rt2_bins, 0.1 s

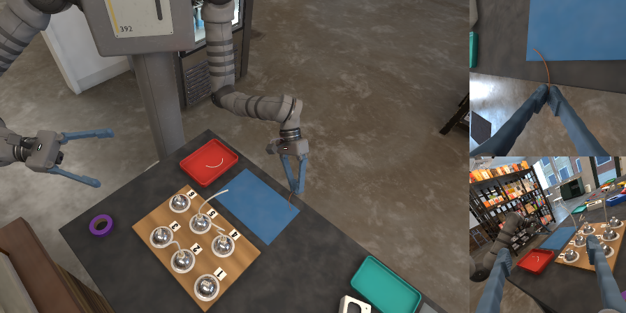R 497 -132 180, 24 97 -7, 94 -25 -25, 124. L 578 402 -1, 64 7 -76, -69 -37 -62, 0. Camera 1002 81 756, -61 16 -78, 21 98 4

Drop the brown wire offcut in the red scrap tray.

0 128 128 128 128 128 128 0 128 127 134 128 128 128 255
